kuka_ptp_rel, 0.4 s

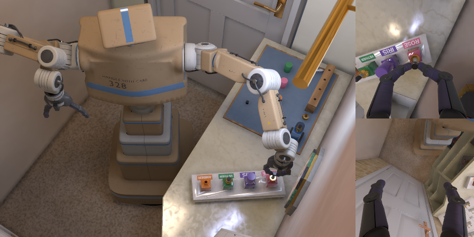R joints 159 28 -111 111 -84 59 75, 282 -226 1210, 0 0 -100, 0 100 0, 126, tips 0 -74 146, 0 74 147. L joints -51 136 15 67 -55 41 7, 412 561 978, -1 0 -100, 20 98 0, 9, tips 0 13 145, 0 -12 146. Torso joints 506. Base. Camera 1024 224 2571, -47 -3 -88, -2 100 -2

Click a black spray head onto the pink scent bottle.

R: PTP_REL {A1 -0.06, A2 -0.06, A3 -0.08, A4 -0.12, A5 0.00, A6 -0.04, A7 -0.11}
L: PTP_REL {A1 -0.77, A2 0.37, A3 -0.09, A4 -0.82, A5 0.31, A6 0.68, A7 0.08}
L: GRIP(0.0)
L: SET_thumb({thumb_x 0.0, thumb_y -1.4, thumb_z -0.4})
L: SET_index({index_x 0.0, index_y 1.1, index_z -0.4})
